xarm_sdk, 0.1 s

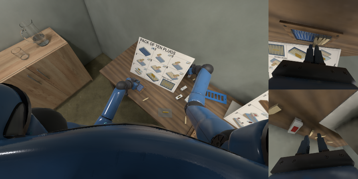R 679 -374 48, 54 24 -81, -40 92 0, 29. L 531 23 37, 60 -43 -67, 59 81 1, 8. Base. Camera 92 6 789, 44 5 -90, 11 -99 0
right.set_servo_cartesian([679.4, -373.7, 47.6, 179.9, 36.0, -156.5])
right.set_gripper_position(263)
left.set_servo_cartesian([530.9, 23.4, 37.1, 179.6, 47.7, 143.7])
left.set_gripper_position(72)
base.move(0.0, 0.0, 0.0)

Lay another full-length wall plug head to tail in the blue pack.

right.set_servo_cartesian([690.4, -369.6, 32.8, 180.0, 36.0, -156.7])
left.set_servo_cartesian([529.2, 26.8, 34.1, 179.4, 47.7, 143.7])
left.set_gripper_position(64)
